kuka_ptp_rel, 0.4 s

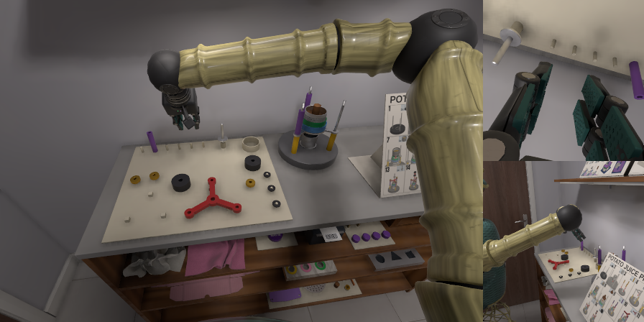R joints 114 18 80 107 -103 -78 87, 738 132 171, 56 4 -83, -7 100 0, 36. Torso joints 508. Base. Head -3 41. Camera 134 -5 525, 75 -4 -66, -5 -100 0

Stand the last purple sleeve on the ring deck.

PTP_REL {A1 -2.40, A2 -9.78, A3 -0.22, A4 -8.73, A5 -0.84, A6 0.42, A7 0.96}
SET_torso({t1 1.5})
